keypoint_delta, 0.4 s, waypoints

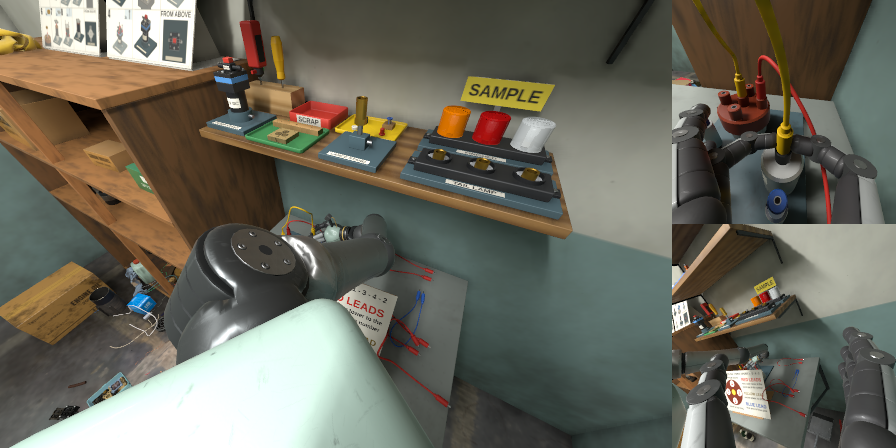R 417 235 -107, 3 7 100, 94 34 -5, 126, tips 0 -75 145, 23 74 147, 0 74 147, -23 74 147. L -103 704 701, -87 32 38, 40 1 92, 9, tips 0 15 128, 23 -86 141, 0 -13 131, -23 -87 141. Base. Head 61 43. Camera 811, 0 68 73, 100 0 0

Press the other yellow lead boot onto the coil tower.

R500501499500499500500499500t500500500 L500499500505500511494500487t500506501i500483489m500493500r500485489 B500500500 E499500
